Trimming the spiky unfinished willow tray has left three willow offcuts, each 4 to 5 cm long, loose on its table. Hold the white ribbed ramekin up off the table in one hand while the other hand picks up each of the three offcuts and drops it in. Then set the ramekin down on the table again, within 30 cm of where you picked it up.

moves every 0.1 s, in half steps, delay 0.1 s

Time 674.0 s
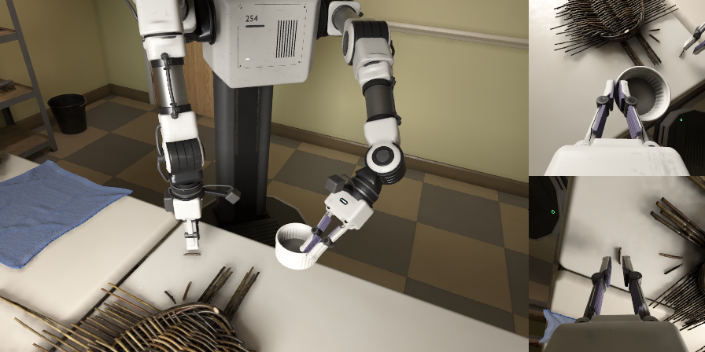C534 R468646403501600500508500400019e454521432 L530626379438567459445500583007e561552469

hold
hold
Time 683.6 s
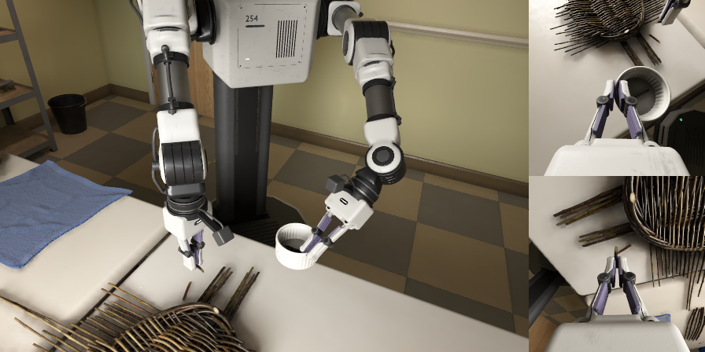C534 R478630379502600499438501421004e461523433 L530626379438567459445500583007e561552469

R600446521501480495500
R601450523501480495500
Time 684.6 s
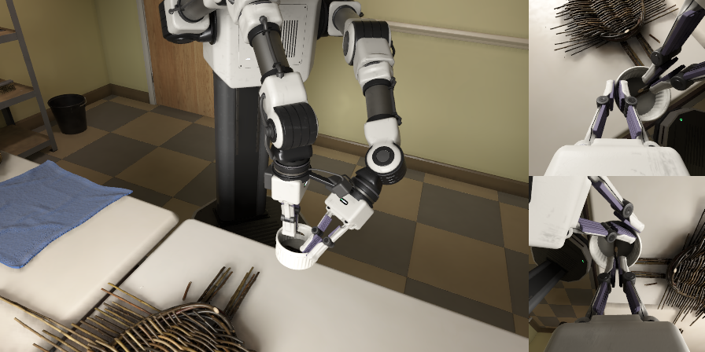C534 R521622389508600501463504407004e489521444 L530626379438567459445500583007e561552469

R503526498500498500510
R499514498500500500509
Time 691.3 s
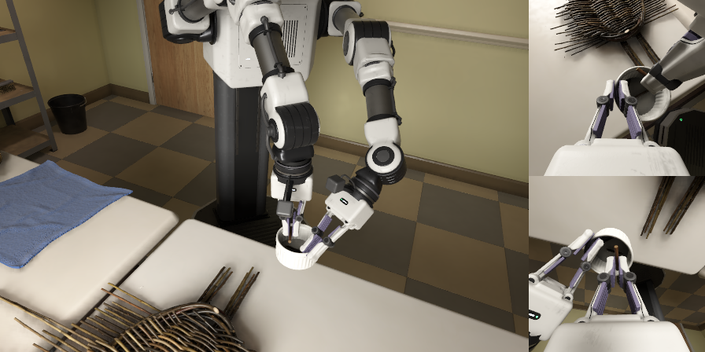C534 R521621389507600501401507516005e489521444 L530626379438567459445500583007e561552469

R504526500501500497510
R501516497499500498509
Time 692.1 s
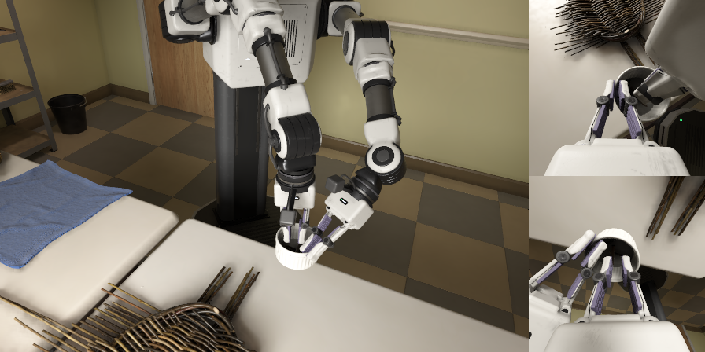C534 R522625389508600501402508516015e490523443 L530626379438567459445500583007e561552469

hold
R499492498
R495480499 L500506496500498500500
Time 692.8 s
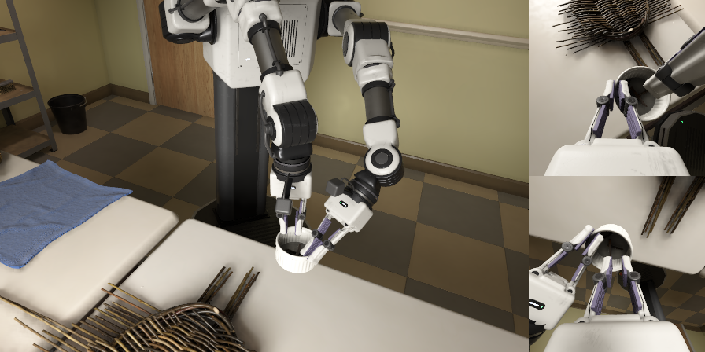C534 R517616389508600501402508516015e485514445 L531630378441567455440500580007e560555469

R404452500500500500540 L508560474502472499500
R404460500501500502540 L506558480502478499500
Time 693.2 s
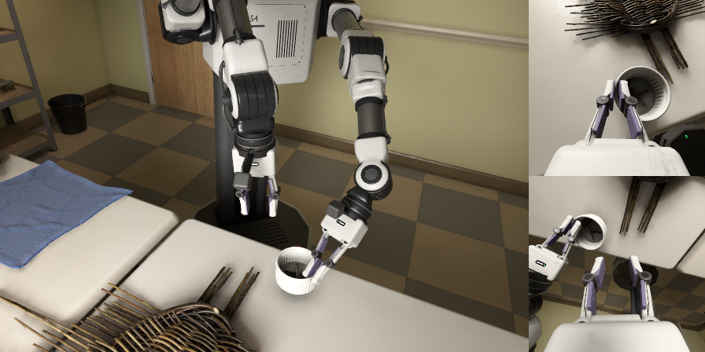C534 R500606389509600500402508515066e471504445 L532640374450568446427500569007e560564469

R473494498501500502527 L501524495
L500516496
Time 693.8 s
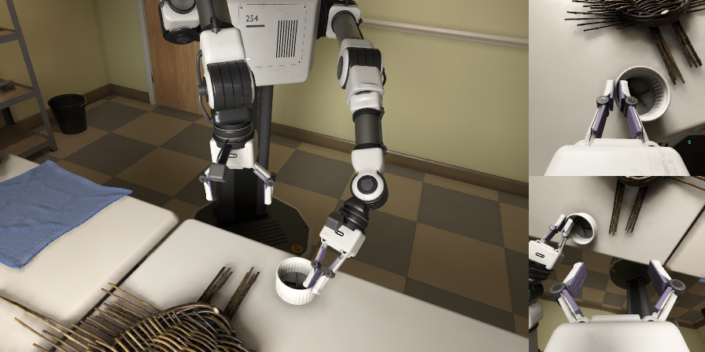C534 R495605389508600501402508516096e468503445 L533644374451567445426501567007e560567470

hold
L498504497500500500519
hold
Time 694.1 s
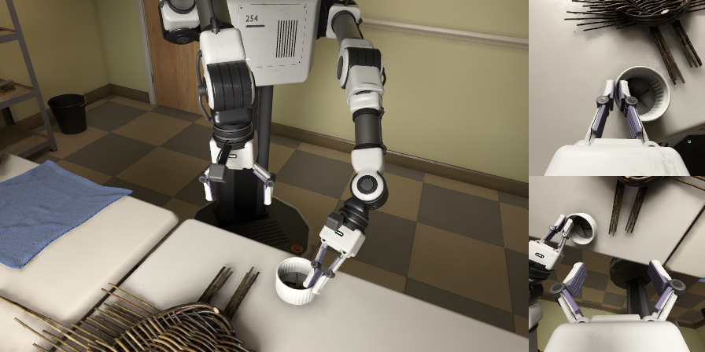C534 R495605389508600501402508516096e468503445 L533644374450567445426501567008e560567470

L499504494
hold
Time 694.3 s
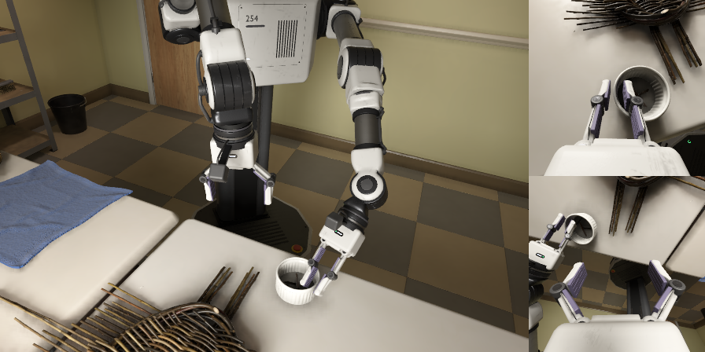C534 R495605389508600501402508516096e468503445 L533644374451567445426501567026e560567470

L500500496
L501490497
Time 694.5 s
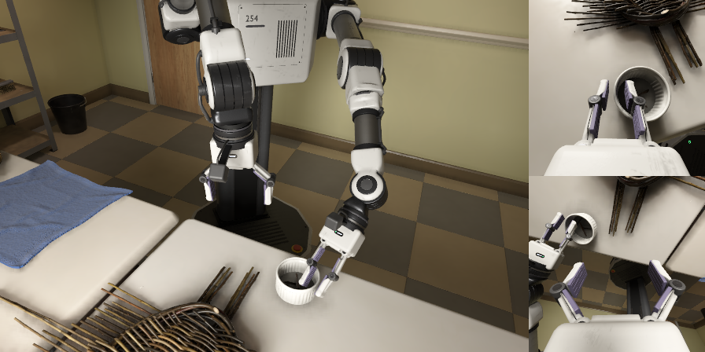C534 R495605389508600501402508516096e468503445 L533644374451567445426501567026e560567470

L503474501
L507456508
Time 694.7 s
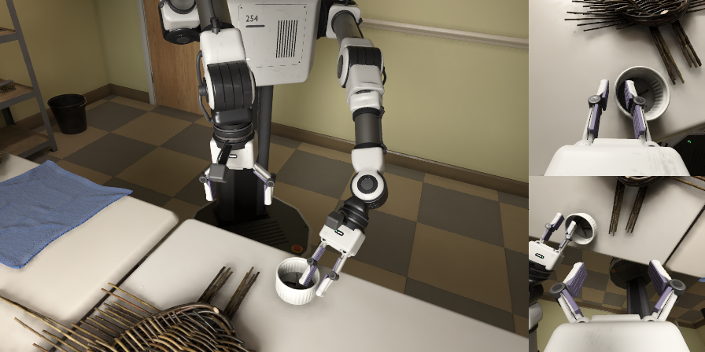C534 R495605389508600501402508516096e468503445 L533642374451567445426501567026e560563469

L516442518
L524430532
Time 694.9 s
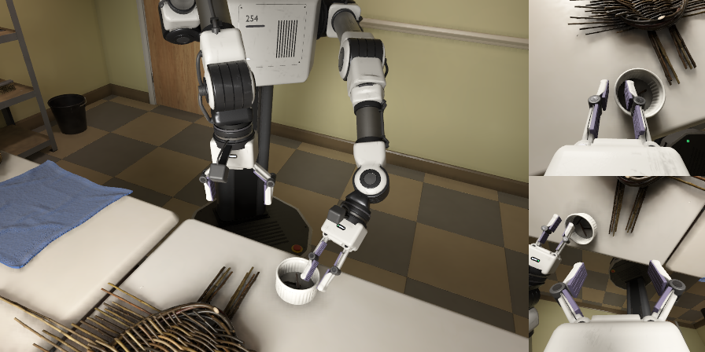C534 R495605389508600501402508516096e468503445 L534638375451567445426501567026e560554469

L531428540503500501540
L532430546503500501540
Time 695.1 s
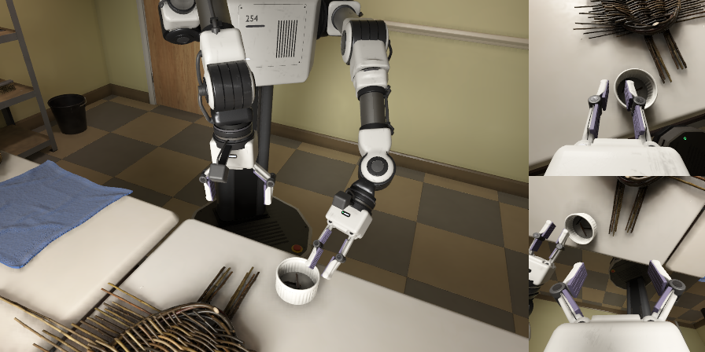C534 R495605389508600501402508516096e468503445 L537630379451567445426501567026e559543470

L528444539503502501540
L519460528500502500540
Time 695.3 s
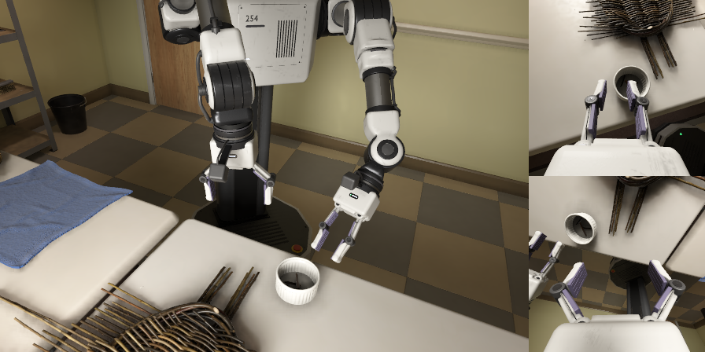C534 R495605389508600501402508516096e468503445 L540624384451567445426500567056e560534471

L511478514500502500529
L505494504
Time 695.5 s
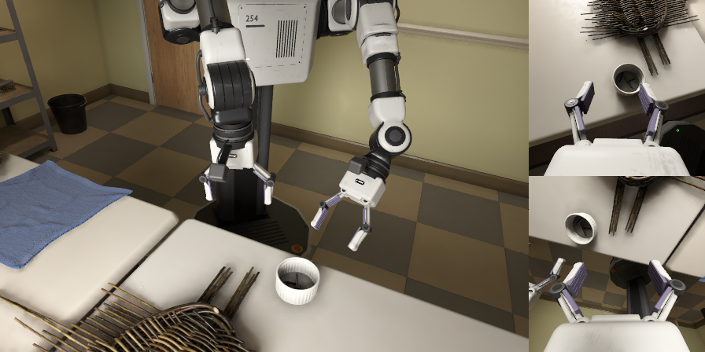C534 R495605389508600501402508516096e468503445 L542620386450567445426501567092e560530472

hold
hold
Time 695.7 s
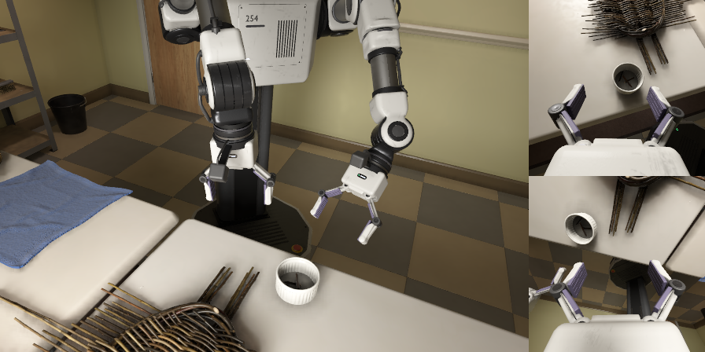C534 R495605389508600501402508516096e468503445 L542619387450567445426501567096e560530472

hold
hold
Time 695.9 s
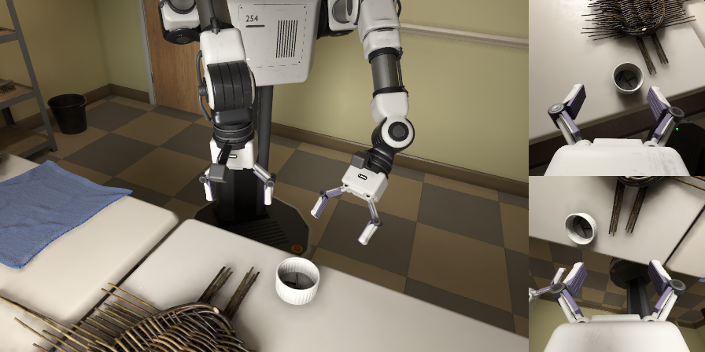C534 R495605389508600501402508516096e468503445 L542619387450567445426500568096e560530472

hold
L499502498
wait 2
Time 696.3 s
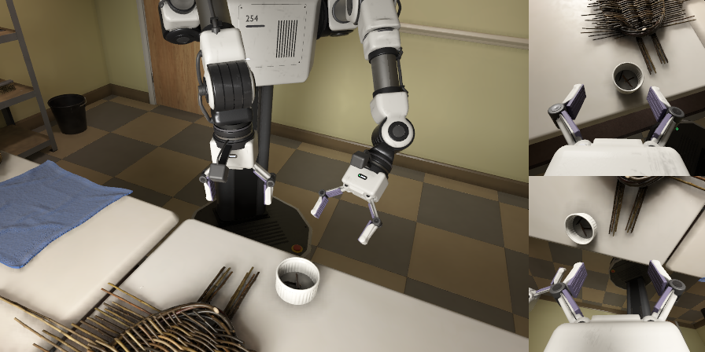C534 R495605389508600501402508516096e468503445 L542619387450567445426500568096e560530473

hold
hold
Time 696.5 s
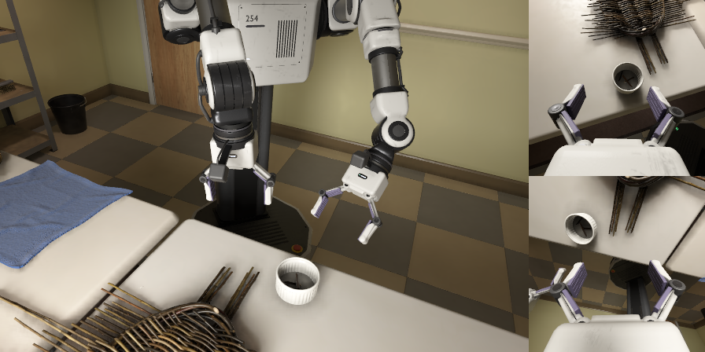C534 R495605389508600501402508516096e468503445 L542619387450567445426500568096e560530473

hold
hold
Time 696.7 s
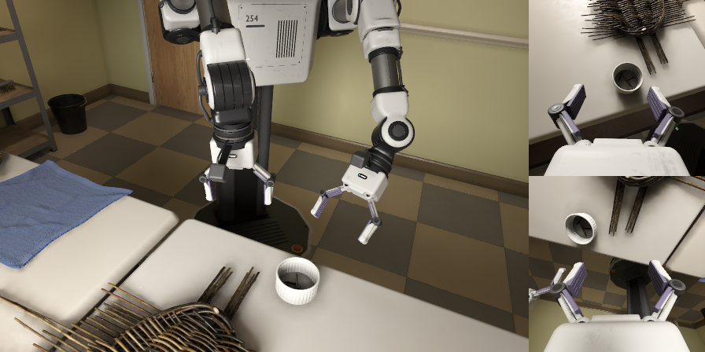C534 R495605389508600501402508516096e468503445 L542619387450567445426500568096e560530473

hold
hold
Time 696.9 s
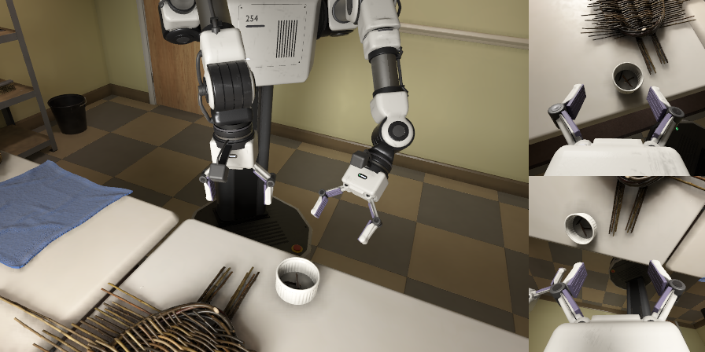C534 R495605389508600501402508516096e468503445 L542619387450567445426500568096e560530473

hold
hold
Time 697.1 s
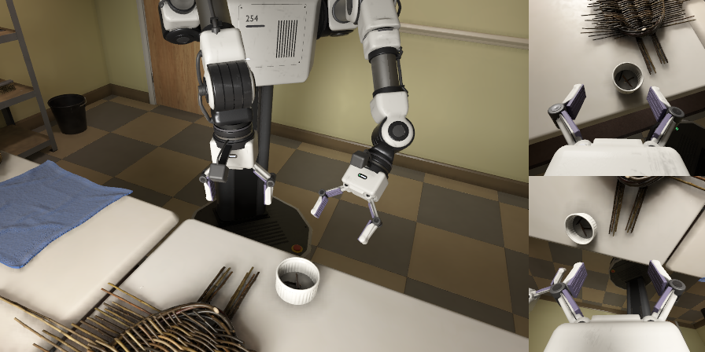C534 R495605389508600501402508516096e468503445 L542619387450567445426500568096e560530473

done
